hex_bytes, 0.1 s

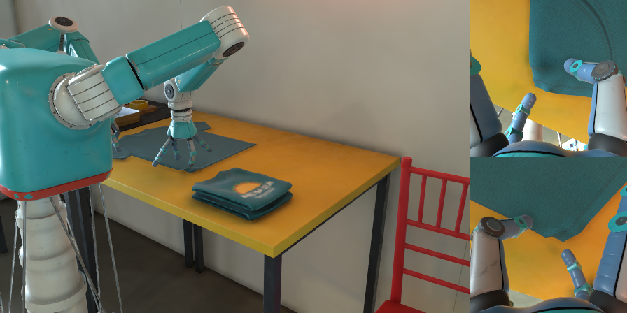R -156 500 1290, 0 100 1, 62 0 -78, 52, tips 0 -33 123, 94 0 110, 0 33 124, -96 0 109. L -429 502 1426, 0 100 1, 74 -1 68, 51, tips 0 32 123, 96 0 108, 0 -32 123, -95 0 109. Base. Camera 534, 0 36 93, 100 1 0

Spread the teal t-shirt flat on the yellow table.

7EE7F07FF8057FB7B799E8008008008008008008008008008008008007F280580C8008008009B5800800800800800800800800800800800800800800800
